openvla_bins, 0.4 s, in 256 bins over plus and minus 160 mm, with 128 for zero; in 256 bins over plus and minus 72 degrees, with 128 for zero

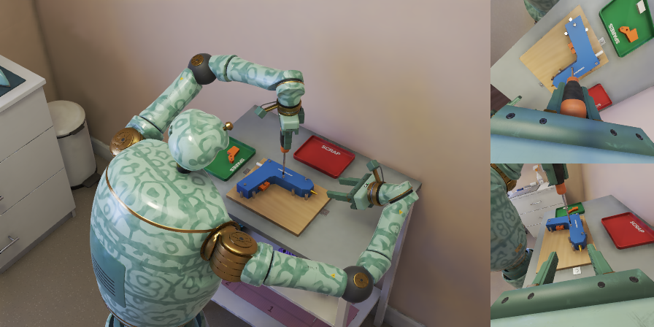R 268 71 1914, -74 -9 67, 59 -56 58, 56. L 122 -66 1933, 0 71 70, -8 -70 71, 29. Base. Camera 1514, 0 -71 -70

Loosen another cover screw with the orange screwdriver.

128 128 128 128 128 128 131 127 129 127 128 191 190 0 128 128 128
